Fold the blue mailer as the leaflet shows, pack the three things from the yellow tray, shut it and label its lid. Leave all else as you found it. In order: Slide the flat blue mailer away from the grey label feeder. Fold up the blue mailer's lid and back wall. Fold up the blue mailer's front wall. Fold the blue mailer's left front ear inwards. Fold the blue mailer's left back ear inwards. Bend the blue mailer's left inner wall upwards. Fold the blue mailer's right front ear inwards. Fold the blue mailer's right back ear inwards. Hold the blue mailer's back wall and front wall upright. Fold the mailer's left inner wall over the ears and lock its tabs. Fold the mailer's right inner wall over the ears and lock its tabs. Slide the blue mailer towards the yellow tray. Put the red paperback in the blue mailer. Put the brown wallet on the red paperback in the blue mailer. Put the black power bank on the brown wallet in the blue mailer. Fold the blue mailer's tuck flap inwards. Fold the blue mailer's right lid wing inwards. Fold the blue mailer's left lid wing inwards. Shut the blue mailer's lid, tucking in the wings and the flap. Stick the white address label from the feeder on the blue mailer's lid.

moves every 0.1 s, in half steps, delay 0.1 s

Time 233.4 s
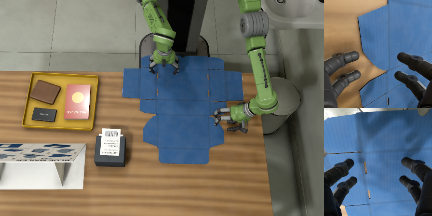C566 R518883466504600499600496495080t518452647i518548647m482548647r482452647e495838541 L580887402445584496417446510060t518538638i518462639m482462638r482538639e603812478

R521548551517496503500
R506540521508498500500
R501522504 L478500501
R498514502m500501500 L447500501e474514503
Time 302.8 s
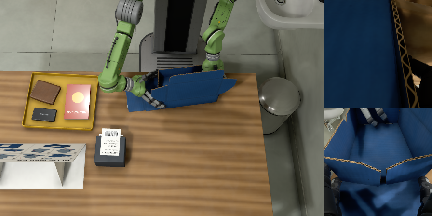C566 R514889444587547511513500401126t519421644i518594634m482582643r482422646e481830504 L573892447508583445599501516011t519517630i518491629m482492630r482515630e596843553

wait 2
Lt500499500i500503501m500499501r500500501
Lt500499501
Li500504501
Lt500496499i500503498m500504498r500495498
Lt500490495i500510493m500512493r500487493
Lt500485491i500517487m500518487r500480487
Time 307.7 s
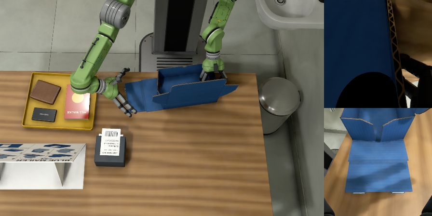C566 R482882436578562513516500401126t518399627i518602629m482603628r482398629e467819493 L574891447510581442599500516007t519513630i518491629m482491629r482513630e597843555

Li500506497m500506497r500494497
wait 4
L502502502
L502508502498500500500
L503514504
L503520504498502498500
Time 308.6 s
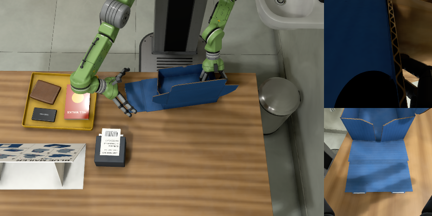C566 R482882436578562513516500401126t518399627i518602629m482603628r482398629e467819493 L574891447509580441599500516005t519513629i518492629m482492629r482513629e597843555

L503526504
L505532503498500498500
L505538505496500499500
L505544505
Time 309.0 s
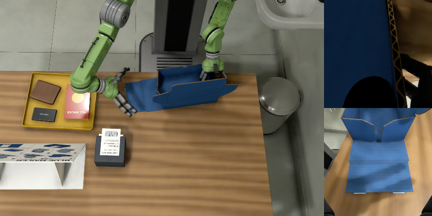C566 R482882436578562513516500401126t518399627i518602629m482603628r482398629e467819493 L573891447509580441599500516005t519513629i518492629m482492629r482513629e596843555

L505546505496502499500
L507546505
hold
hold
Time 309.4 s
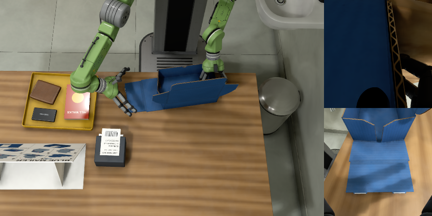C566 R482882436578562513516499401126t518399627i518602629m482603628r482398629e467819493 L573892447508581441599500515005t519513629i518492628m482492628r482514629e596844554

hold
hold
Rm500499500
Rt500504503i500496503m500496503r500503503
Rt500512510i500488509m500487509r500512509
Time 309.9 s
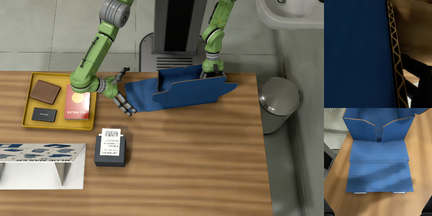C566 R482882436578562513516499401126t518399627i518602629m482602629r482398629e467819493 L573892447509581442599500515005t519513629i518492628m482492628r482514629e596844554

Rt500521516i500479515m500479515r500522515
Rt500523515i500477514m500477514r500524514
Ri500483509m500483509r500517509
Rt500507504
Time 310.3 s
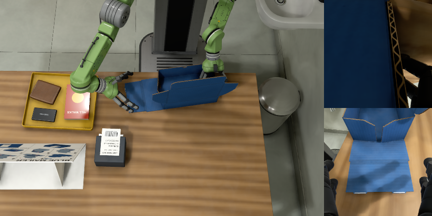C566 R482882436578562513516499401126t518422644i518580644m482580644r482421644e467819493 L573892447509581442599500515005t519513629i518492628m482492628r482514629e596844554

hold
Rm500499501
R502500498t500503500i500496501m500496501r500504501 Lt500495498i500507496m500507497r500490496
R502500498492490500500t500508500i500490501m500490501r500509501 L507534505t500490495i500513492m500513492r500484492
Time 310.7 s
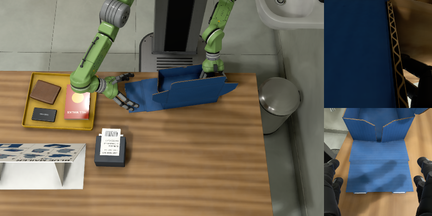C566 R482882436578562513516499401126t518427647i518574646m482574646r482426646e467819493 L573892447509581442599500515005t519513629i518492628m482492628r482514629e596844554

R499498496482480502500t500511500i500487500m500488500r500513500 L507526505t500487493i500517488m500517489r500480488
R499496496476476503500t500510500i500489500m500490500r500511500 L505524505
R500496498476474503500t500507499i500489499m500490499r500510499 L505524505i500518488r500480488
R500496500476474503500t500506500i500489500m500489500r500511500 L505524505492500500500
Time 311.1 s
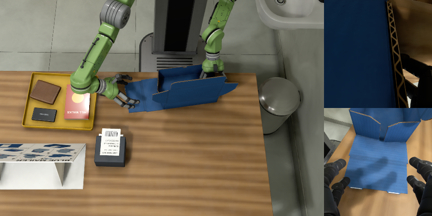C566 R481882436575564515530487406104t518439647i518560647m482561647r482440647e467819492 L573892447509581442599500515005t519513629i518492628m482492628r482513629e596844555

R500496500476474503500t500505500i500488500m500489500r500511500
R500498500476474503500t500506500i500488498m500488499r500512499
R498496498476474503500t500508500i500488493m500489495r500512494
R498496498478476503500t500509500i500487488m500488490r500512489
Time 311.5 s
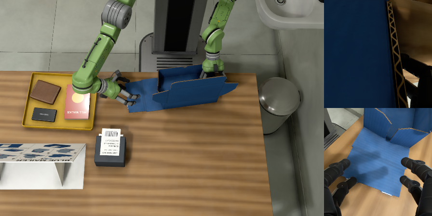C566 R480881436571569517548471417082t518447647i518545645m482546646r482454646e469820492 L573892447509581441599500515005t519512629i518492629m482492629r482513629e596844555

R500496500478476503500t500509499i500488487m500487486r500512486
R500496500476474503500t500509495i500496493m500490489r500506492
R500496500476474503500t500509491i500497496m500497494r500503495
R500498500476474503500t500509488m500499498r500502498
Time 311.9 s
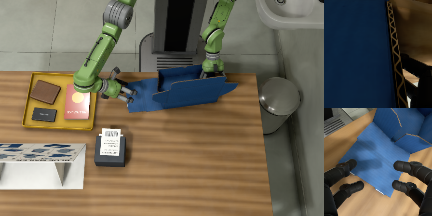C566 R480881436566573518563459434057t518459643i518532632m482530632r482468633e470821493 L573892447509581441599500515005t519512629i518492629m482492629r482513629e596844555

R500498500476474503500t500510493i500497498m500499499r500503498
R498498500478474503500t500508500i500490496m500490496r500510496
R498496498478476503500t500498501i500499500m500499500r500501500
R500498498476476501500t500499495i500502501m500502501r500498501
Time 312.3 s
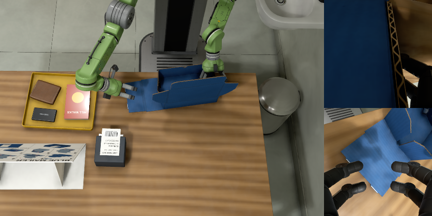C566 R479880436562577517573451453042t518470635i518528630m482528630r482472630e472823495 L573892447509581441599500515005t519512629i518492629m482492629r482513629e596844555

R500500500476474501500t500501495i500503501m500503501r500497501
R500500502476474503500t500502496i500502500m500502500r500498500
R500498500476476503500
R500502500478476503500 L507522505491500506500
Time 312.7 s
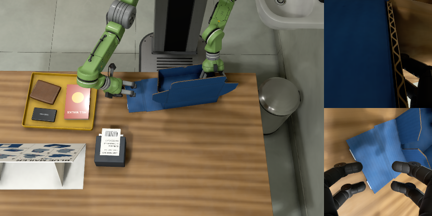C566 R478880435558580514581446477043t518470631i518529630m482529630r482471630e473826497 L573892447509581441599500515005t519512629i518492629m482492629r482513629e596844555

R498504500478474501500 L507520505491500514500
R500508500478474501500 L507520505490500519500
R500516500477476499500 L507518505490500519500
R500534500485484497500
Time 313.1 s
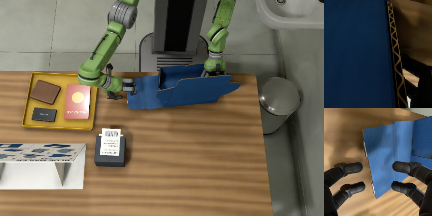C566 R478882435555583510583445505043t518470630i518530630m482530630r482470630e474830499 L574892447500580440598511515005t519513629i518492629m482492629r482513629e597843557

R506546501492492493500
R540530506499498486500
R572506512502500479500
R574488513503500477500
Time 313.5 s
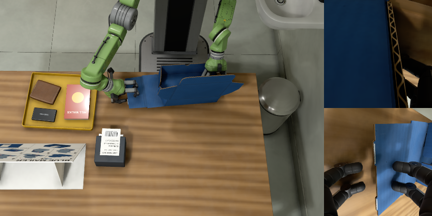C566 R483888436561579510578438512043t518470630i518530630m482530630r482470630e475834500 L574892447498580440598513515005t519512629i518492629m482492629r482513629e597843559

R557478511503500475500
R544470507503500477500 L503520504494500493500
R536466505503500485500 L501522504495500485500
R534464505500500508500 L501524504496500480500
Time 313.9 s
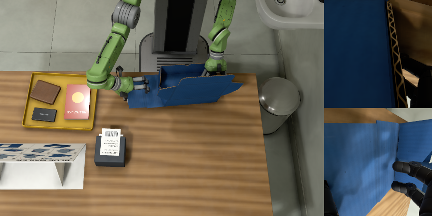C566 R495883438572568511567427511044t518469630i518530630m482530630r482470630e477834502 L574892447500580440598511515005t519512629i518492629m482492629r482513629e597843558

R542460507496500529500t500500501i500499500m500499500r500502500 L501524504496500480500
R553450509493500544500t500502500i500496499m500496499r500506498 L503524504
R557440509492500551500t500504499i500492498m500493498r500510497
R570438510494500548500t500506499m500493498r500511497e554468525 Le506506509
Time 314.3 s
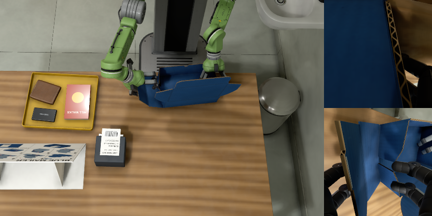C566 R502874439554584508583445513044t518467631i518527630m482527630r482468630e484833507 L574892447507580441599502514005t519512629i518491629m482492629r482514630e597843556

R584442511494500542500t500506498i500495498r500511497 L503524504494498493500
R599456514496500527500t500503499i500501500m500500501r500507499
R597472515499500515500t500504500i500499501m500499501r500503501 L503524504
R563486507t500501500i500504501m500504501r500497501
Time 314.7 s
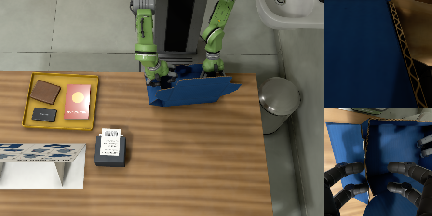C566 R519863442530595504594470515034t518472629i518523628m482523629r482477628e495828512 L574892447509580440599501516005t519513629i518492628m482493628r482514630e597844555

R523496501t500498501i500507502m500507502r500493502
hold
hold
Rt500499500m500502500
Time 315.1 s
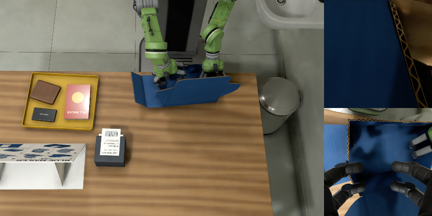C566 R525862443529596505594471515041t518471630i518529630m482529631r482471631e498826512 L574892447510580440599500516005t519513629i518492628m482493628r482514630e597844555

R502500500 L502500500500500500500
hold
hold
hold
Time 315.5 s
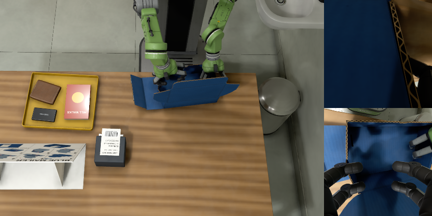C566 R525862442529596505594470514043t518470630i518529631m482530631r482470631e498827512 L574892446510581442599499516005t519513629i518492629m482492629r482513630e596844554

hold
R498500500 L503516504494502501500
R498502498 L503528504490502500500
L505528503492502500500
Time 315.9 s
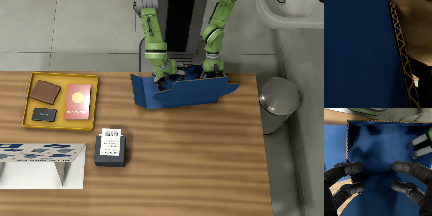C566 R524862442529596505594470515043t518470630i518529631m482530631r482470631e498826512 L574892446509580440599500515005t519513629i518492629m482492629r482513630e597844555

hold
hold
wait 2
R502500498
R501502496
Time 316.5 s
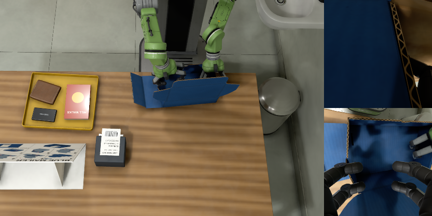C566 R524862442529596505594470515043t518470630i518529631m482530631r482470631e498827512 L573892446509580440599500515005t519513629i518492629m482492629r482513630e596844555

hold
hold
hold
R479522476493500504500
R458546454487500507500
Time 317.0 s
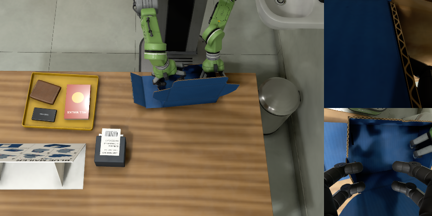C566 R524862442529596505594470515043t518470630i518529631m482530631r482470631e498827511 L573892446509580440599500515005t519513629i518492629m482492629r482513630e596844555

R455562450487500507500
R463572459488500509500
R476584474492502510500
R493584487494502509500
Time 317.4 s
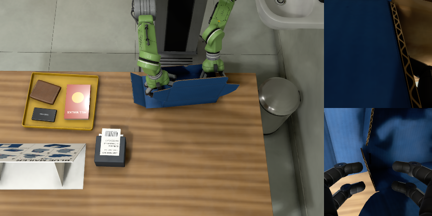C566 R515875433525597497596476517043t518470630i518529631m482530631r482470631e496834509 L573892446509580440599500515005t519513629i518492629m482492629r482513630e597844555

R524556497496500509500
R549522502497500507500
R560506506497502507500
R561504508
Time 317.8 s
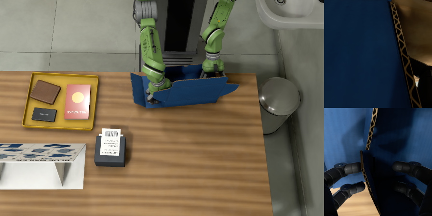C566 R519886431519598495597482517043t518470630i518529631m482530631r482470631e498838510 L573892446509580440599500515005t519513629i518492629m482492629r482513630e597844555

R557502507499500504500
R554502505
R552500503r500504499
R537500502500500500500
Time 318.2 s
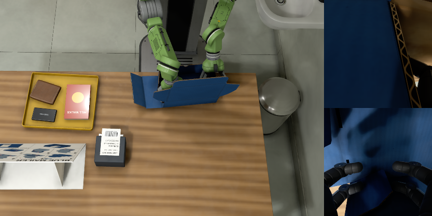C566 R529887433516599493598486516043t518470630i518529631m482530631r482467631e503838510 L574892446509580440599500515005t519513629i518492629m482492629r482513630e596844555

R481498496r500503499
R424488489501500496500
R417454493502498489500
R435422501503498483500
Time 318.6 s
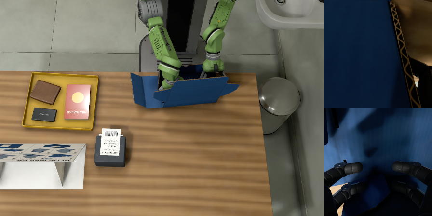C566 R527886433517598494597485516043t518470630i518529631m482530631r482471630e501837510 L574892446508580440599501515005t519513629i518492629m482492629r482513630e596844555

R434420508506498480500r500499500
R422434506510498478500
R403454506514498477500
R389472505514498477500
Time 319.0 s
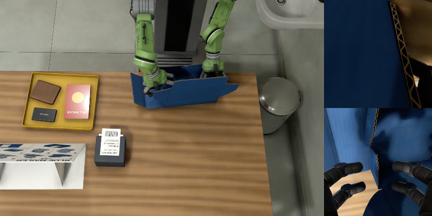C566 R512870434531595497594470517043t518470630i518529631m482530631r482471630e494832509 L574892446509580440599500515005t519513629i518492629m482492629r482513630e596844555

R384480504514498477500e441444473 Le508506517
R390492502514498477500
R418536501512500477500e448470474 Le508506517
R453586500508500478500
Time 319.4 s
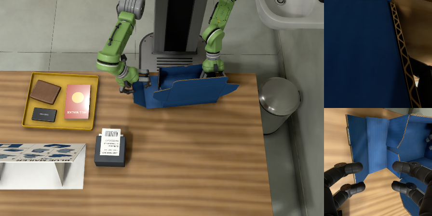C566 R489865435548588506587452515043t518470630i518529631m482530631r482471630e481821504 L574892446509580440599500515005t519513629i518492629m482492629r482513630e596844555

R481610498504500481500
R498608498501500487500
R504570499499502494500
R506526501498502500500
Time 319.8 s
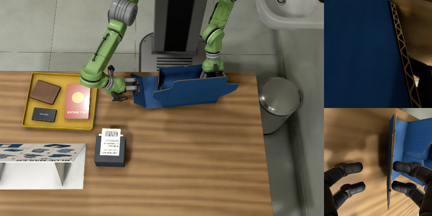C566 R482882435560579510578439512043t518470630i518529631m482530631r482471630e474826499 L574892446509580441599500515005t519513629i518492629m482492629r482513630e597844555

hold
hold
hold
hold
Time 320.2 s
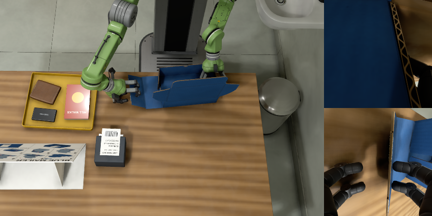C566 R483888436561579509578438512043t518470630i518530631m482530631r482471630e474827499 L574892446509580441599500515005t519513629i518492629m482492629r482513630e596844555

R529504502
R557508507
R570510510
R568510510
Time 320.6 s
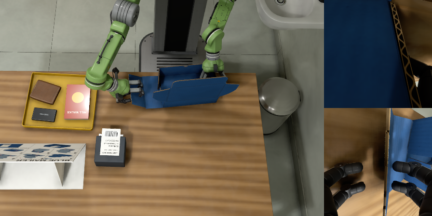C566 R488889436560579509578439512043t518470630i518530631m482530631r482471630e478829502 L574892446509580441599500515005t519513629i518492629m482492629r482513630e596844555

R559512510
R551512508t500499501
R544510507
R540506508r500499501
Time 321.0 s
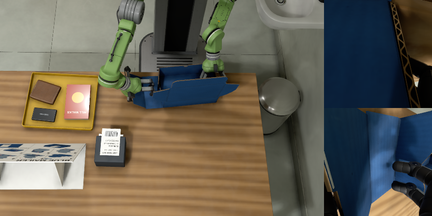C566 R499889438559580509579440512042t518471630i518530631m482530631r482471630e483832506 L573892446509580441599500515005t519513629i518492629m482492629r482513630e596844555

R530492506502500500500t500498502
R517480503500500502500
R516470501497500507500
R521468502498500511500t500501499
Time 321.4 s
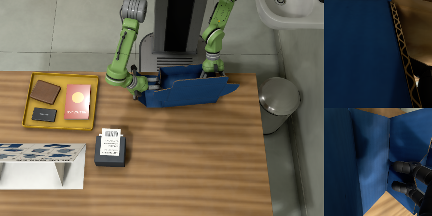C566 R505888439558581509580441512044t518469631i518530631m482530631r482470631e486832508 L574892446509580440599500515005t519513629i518492629m482492629r482513630e596844555

R527470503499500513500r500501499
R533474503499500515500r500502499
R540480504497500517500r500503499
R544484505497500517500r500504499
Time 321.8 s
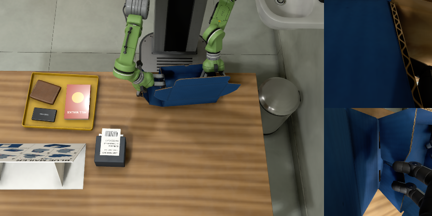C566 R510881440550586507585450513045t518468631i518530631m482530631r482467631e489831511 L574892446508580440599501515005t519513629i518492629m482493629r482513630e597844555

R546490507497498517500t500503499
R544496505499498516500r500505499
R531500504500500510500t500503499
R515500501t500503499r500505499
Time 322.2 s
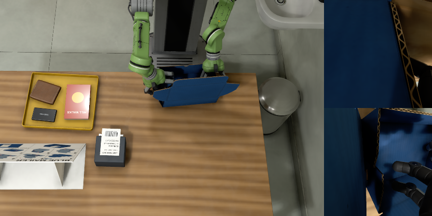C566 R517878441538592506591462514044t518469631i518530631m482530631r482468631e494830513 L574892446508580440599501515005t519513629i518492629m482492629r482513630e596844555

hold
R502502500500500498500r500504499
L505528503
hold
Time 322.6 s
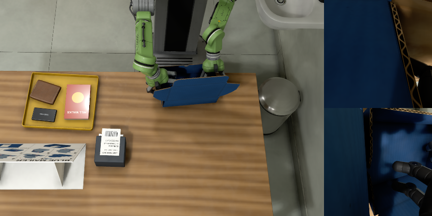C566 R519878441537593505592463514043t518470630i518530631m482530631r482470630e495830514 L574892446509580440599500515005t519513629i518492629m482492629r482513630e597844555

R500496498t501500501i500503501m500503501r500501500
R479464498498500498500t501495507i500508508m500508508r500496508
R452430496494500499500t501492509r500494509
R431418492494500499500t500492506r500494508
